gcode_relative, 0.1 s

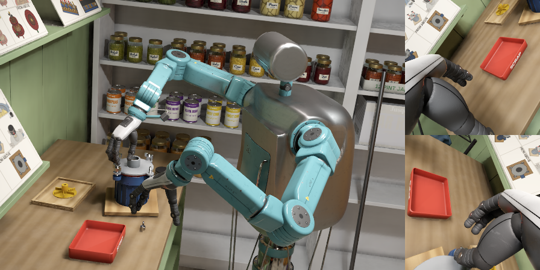R 535 -125 1064, 0 0 -100, 89 46 0, 35, tips 15 22 124, 24 72 125, 7 72 125. L 529 291 1090, 0 0 -100, -71 71 0, 96, tips 15 12 123, 21 -106 124, 4 -106 125. Base. Camera 861 1459 1760, -33 -88 -35, -94 31 9

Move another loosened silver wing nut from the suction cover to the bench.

T1 G91 G1 X3.4 Y-6.2 Z1.6 A0.2 B0.0 C1.1 S35.2
